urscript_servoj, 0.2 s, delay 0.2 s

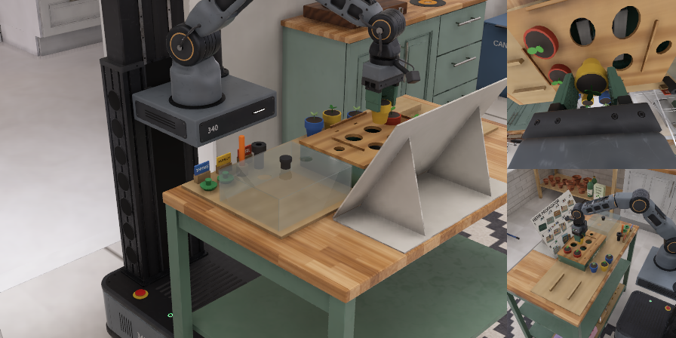R joints -16 40 75 -1 67 16, 586 124 156, -1 0 -100, 0 -100 0, 48. Torso joints 502. Camera 1665 -1309 833, -66 62 -43, 69 73 -1
servoj([-0.2778, 0.6897, 1.3071, -0.0234, 1.1611, 0.2869])
rq_move(124)
set_torso([0.502])

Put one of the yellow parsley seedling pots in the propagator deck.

servoj([-0.2664, 0.8712, 1.0537, -0.0240, 1.2237, 0.2737])
rq_move(150)
